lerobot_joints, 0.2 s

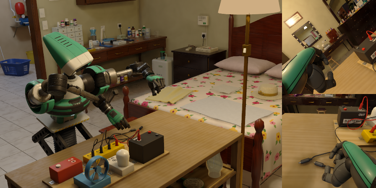R joints 134 8 -117 123 -131 68 -18, 457 121 35, 20 53 -83, 94 -34 1, 11, tips 18 28 106, 18 66 107, 7 43 74, -10 40 66, -22 39 59. L joints 121 78 -87 120 67 -39 35, 604 223 227, 51 -19 -84, -78 30 -55, 11, tips 18 -28 106, 17 -65 108, 7 -43 74, -10 -40 66, -22 -39 60. Torso joints 130. Camera 1810 -1114 815, -67 67 -31, 72 69 -5
{"right_j1.pos": 134.1, "right_j2.pos": 8.4, "right_j3.pos": -116.9, "right_j4.pos": 122.9, "right_j5.pos": -131.0, "right_j6.pos": 67.5, "right_j7.pos": -18.0, "right_grip.pos": 12, "right_thumb_x.pos": 17.6, "right_thumb_y.pos": 28.2, "right_thumb_z.pos": 106.3, "right_index_x.pos": 17.7, "right_index_y.pos": 65.8, "right_index_z.pos": 107.4, "right_middle_x.pos": 6.6, "right_middle_y.pos": 43.3, "right_middle_z.pos": 73.7, "right_ring_x.pos": -10.2, "right_ring_y.pos": 40.0, "right_ring_z.pos": 65.9, "right_little_x.pos": -21.6, "right_little_y.pos": 39.0, "right_little_z.pos": 59.5, "left_j1.pos": 120.7, "left_j2.pos": 78.4, "left_j3.pos": -87.4, "left_j4.pos": 120.1, "left_j5.pos": 66.6, "left_j6.pos": -39.4, "left_j7.pos": 35.4, "left_grip.pos": 11, "left_thumb_x.pos": 17.7, "left_thumb_y.pos": -28.4, "left_thumb_z.pos": 106.0, "left_index_x.pos": 17.4, "left_index_y.pos": -65.5, "left_index_z.pos": 107.8, "left_middle_x.pos": 6.6, "left_middle_y.pos": -43.3, "left_middle_z.pos": 73.9, "left_ring_x.pos": -9.6, "left_ring_y.pos": -40.4, "left_ring_z.pos": 65.9, "left_little_x.pos": -21.5, "left_little_y.pos": -39.3, "left_little_z.pos": 59.8, "t1.pos": 130.1}

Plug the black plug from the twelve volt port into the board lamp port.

{"right_j1.pos": 133.2, "right_j2.pos": 6.8, "right_j3.pos": -116.9, "right_j4.pos": 121.0, "right_j5.pos": -131.1, "right_j6.pos": 67.5, "right_j7.pos": -18.0, "right_grip.pos": 12, "right_thumb_x.pos": 17.5, "right_thumb_y.pos": 28.3, "right_thumb_z.pos": 106.3, "right_index_x.pos": 17.4, "right_index_y.pos": 66.2, "right_index_z.pos": 107.4, "right_middle_x.pos": 6.6, "right_middle_y.pos": 43.3, "right_middle_z.pos": 73.8, "right_ring_x.pos": -10.3, "right_ring_y.pos": 40.0, "right_ring_z.pos": 66.0, "right_little_x.pos": -21.3, "right_little_y.pos": 39.0, "right_little_z.pos": 59.5, "left_j1.pos": 120.7, "left_j2.pos": 78.4, "left_j3.pos": -87.5, "left_j4.pos": 120.1, "left_j5.pos": 66.7, "left_j6.pos": -39.3, "left_j7.pos": 35.3, "left_grip.pos": 11, "left_thumb_x.pos": 17.7, "left_thumb_y.pos": -27.6, "left_thumb_z.pos": 106.5, "left_index_x.pos": 17.5, "left_index_y.pos": -66.2, "left_index_z.pos": 108.0, "left_middle_x.pos": 6.6, "left_middle_y.pos": -43.3, "left_middle_z.pos": 74.0, "left_ring_x.pos": -9.7, "left_ring_y.pos": -40.4, "left_ring_z.pos": 65.9, "left_little_x.pos": -21.7, "left_little_y.pos": -39.1, "left_little_z.pos": 59.9, "t1.pos": 130.1}
